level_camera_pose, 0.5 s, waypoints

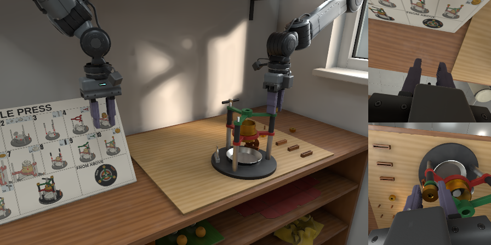R 299 292 889, 0 100 0, -69 0 -72, 31. L -218 267 709, 0 100 0, 86 0 51, 30. Base. Camera 505, 0 36 93, 100 1 0
R575573472500600500431500428031 L446567427500600500586500551030 B500500500

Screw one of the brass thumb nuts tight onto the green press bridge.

R574573474500600500431500428031
